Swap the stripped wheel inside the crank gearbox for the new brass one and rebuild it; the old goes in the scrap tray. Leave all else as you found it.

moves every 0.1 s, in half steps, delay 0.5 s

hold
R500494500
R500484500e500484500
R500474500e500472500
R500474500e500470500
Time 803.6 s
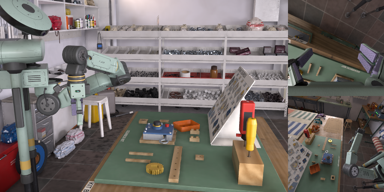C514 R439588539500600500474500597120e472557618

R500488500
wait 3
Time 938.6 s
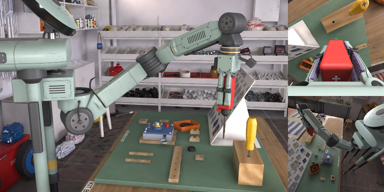C514 R573561510498600499452498412042e508536564

R506508500
hold
hold
hold
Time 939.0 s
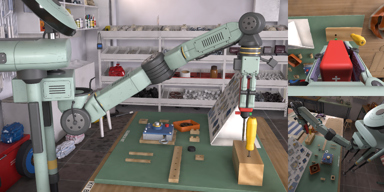C514 R586561503499600499482499402042e513539542

R500508500502498498500
R498516500502498496500
R498522500
R498524500
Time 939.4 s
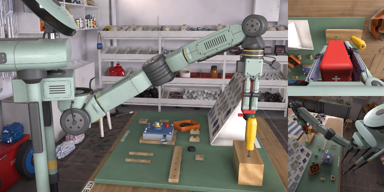C514 R587562503499600499483499402042e514541538

R500536500
R500550500
R504570500
R504558502
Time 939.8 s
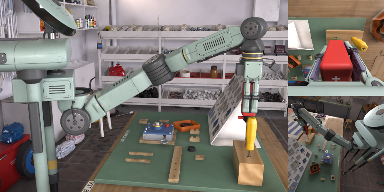C514 R587565503501600500483501401042e514541542

R498530500
R498518500
hold
R500502500
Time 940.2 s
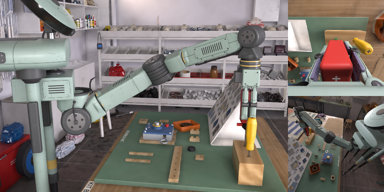C514 R587573503501600500483500401042e515542548

hold
hold
R500502500500500500533
hold
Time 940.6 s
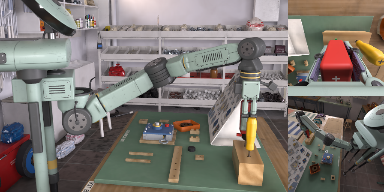C514 R587580503501600500483500401042e516545553

hold
hold
hold
hold
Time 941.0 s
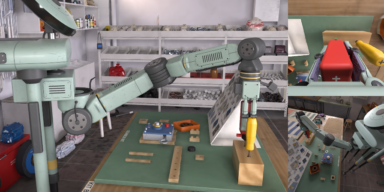C514 R587580503501600500483500401042e516545554

hold
hold
R490494502
R470484505
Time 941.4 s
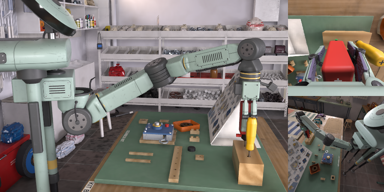C514 R587580503501600500483500401067e516545554

R442476509
R410478516500500502500e468476577
R390490522e464488593
R383502531e464506601
R393518550500500502471e466526605
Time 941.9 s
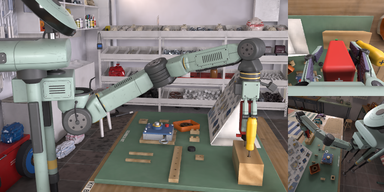C514 R586580503501600500483500401075e516545554

R420536574e462534603
R442552591e454536601
R458556597500498504500e450536595
R468556587
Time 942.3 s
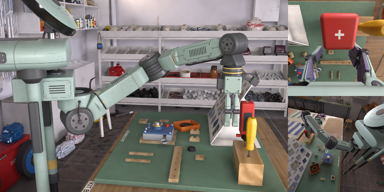C514 R573576505501600500483500401075e510541569

R478554569
R485556546
R493554526
R494548512
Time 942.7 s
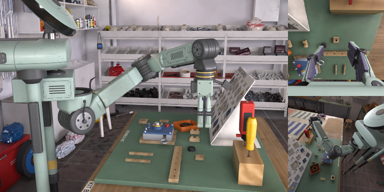C514 R553581517502600500483500401068e501546590

R498536506
R500522500
hold
hold
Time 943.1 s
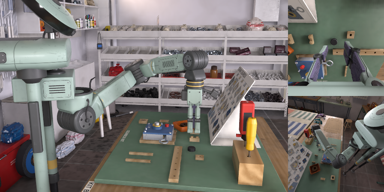C514 R547594534501600500484500401046e493553604

hold
R500516500
R500532500
R500544502
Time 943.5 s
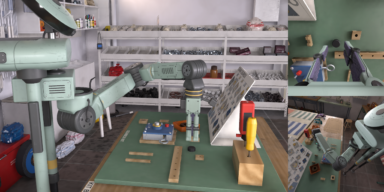C514 R547602536500600500484500401046e493557606

R500542500
R500534500
R500524500498500500474
hold
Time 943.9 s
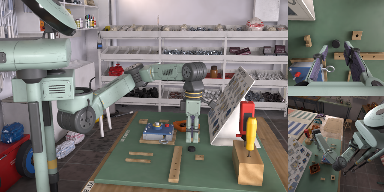C514 R547604536500600500484500401046e493557606

R500504500
hold
R500500500
hold
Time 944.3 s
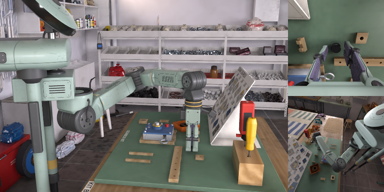C514 R547612536500600500484500401046e493561608

R500496500
R500476500
R500452500
R500428500
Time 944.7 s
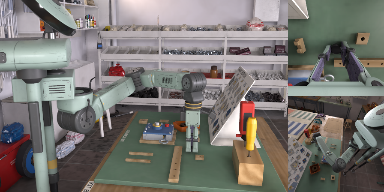C514 R547613536500600499484499401029e493562608

R498414502
R484422516502500500500
R467442537e464482519
R443466561e439502545
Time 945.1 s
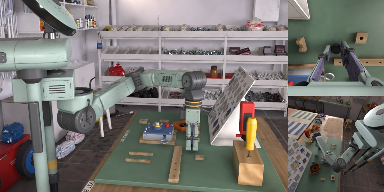C514 R547611536500600499484499401028e493561608

R428480578
R418488588
R416492590e387504557
R420496586e381494545
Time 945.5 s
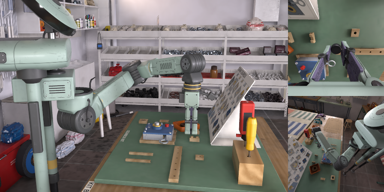C514 R546596537500600500484500401028e491554606

R428500578e391500534
R443510561e409502524
R459520545e424496514
R477524525e454496507
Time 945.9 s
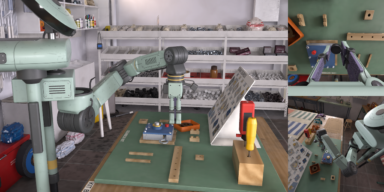C514 R530590554501600500484500401028e475555617

R490524510e480504504
R500516502e496504502
hold
hold
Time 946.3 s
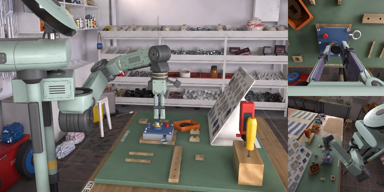C514 R518590567501600500484500401028e453555625

hold
R500504500
R498510498
R498512500
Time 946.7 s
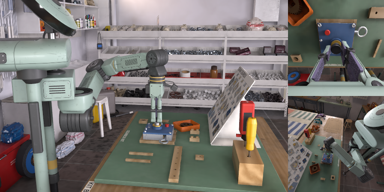C514 R515595571500600500484500401028e447555626

R500512500
R500512500
R500516500
R500514500
R500510500
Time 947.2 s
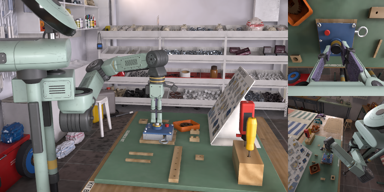C514 R515596570500600500484500401028e447556626

R500512500
hold
R498506500
R498500500
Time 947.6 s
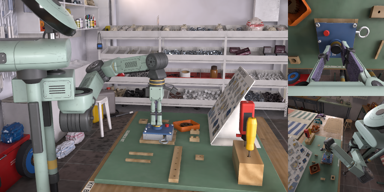C514 R515598570500600500484500401028e447557627

hold
hold
R498500500500502500517
hold
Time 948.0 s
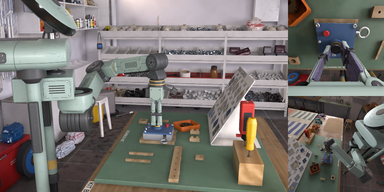C514 R515598570500600500484500401028e447557627

R500500500500500500500
hold
hold
hold
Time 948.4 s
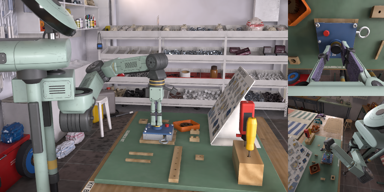C514 R515598570500600500484500401028e447557627

R500496500
R500478500
R498456498
R492430488
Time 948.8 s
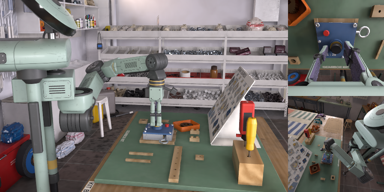C514 R514598570500600500484500401046e447557627

R483414476500500500534
R471416463
R463430453
R465446453
R471458461e514482490
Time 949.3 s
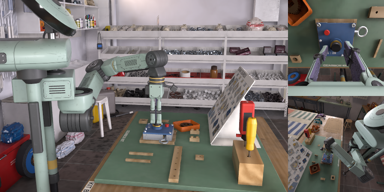C514 R514594570500600500484500401046e447555626

R479470472e516494496
R488482484
R494492492
hold
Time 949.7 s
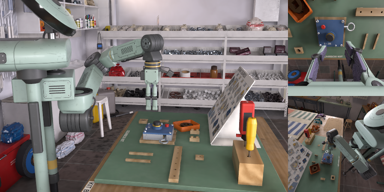C514 R509578563501600500484500401057e446546622

hold
hold
hold
hold
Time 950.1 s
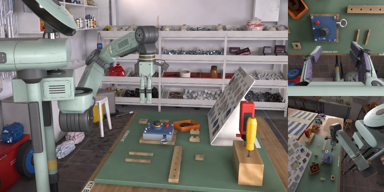C514 R505571558501600500484500401080e448543620

hold
hold
hold
hold
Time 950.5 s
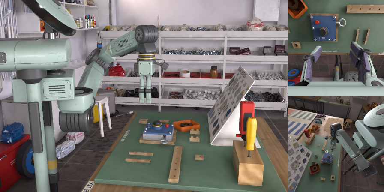C514 R504570557501600500484500401080e448542620

hold
hold
hold
hold
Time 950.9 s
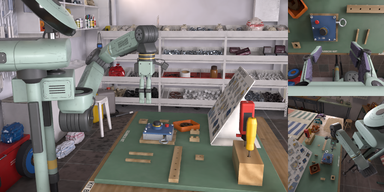C514 R504570557500600500484500401080e448542620

done
